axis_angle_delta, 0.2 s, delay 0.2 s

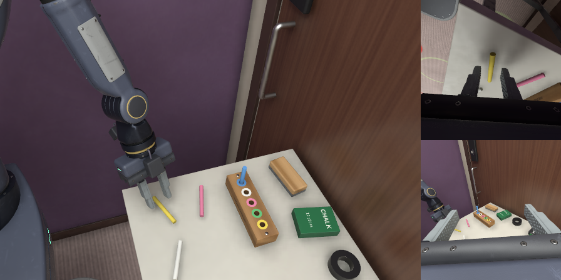R 383 -318 1144, 66 74 -15, 75 -67 1, 110. L 399 95 832, 15 -39 -91, 93 36 0, 33. Camera 318 -329 1490, 28 62 -74, 94 -34 7

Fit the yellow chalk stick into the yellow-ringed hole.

right position: 0.0 0.0 0.0; rotation: -0.47 -0.88 -0.01 0.1
left position: 0.0 0.0 -1.6; rotation: 0.34 0.94 0.02 0.1; gripper: 2.6
